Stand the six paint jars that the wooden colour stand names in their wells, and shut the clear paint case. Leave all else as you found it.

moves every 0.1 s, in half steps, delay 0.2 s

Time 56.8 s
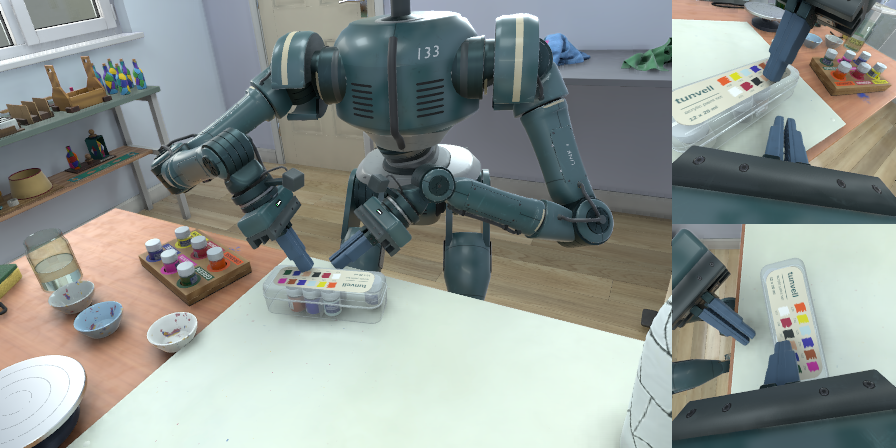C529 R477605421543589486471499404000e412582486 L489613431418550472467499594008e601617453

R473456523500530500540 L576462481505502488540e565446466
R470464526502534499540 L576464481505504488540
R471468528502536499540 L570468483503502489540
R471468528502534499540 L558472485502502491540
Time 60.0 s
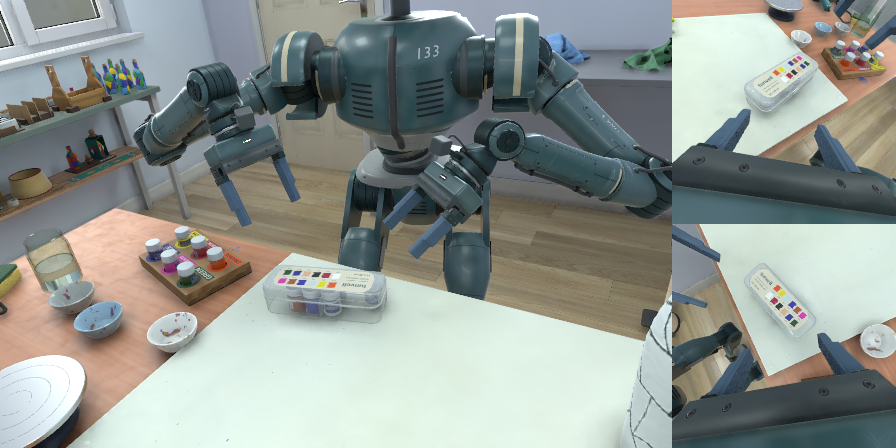C529 R465585433532589467428500431090e402572499 L516599425424561477470499595090e625598445

done
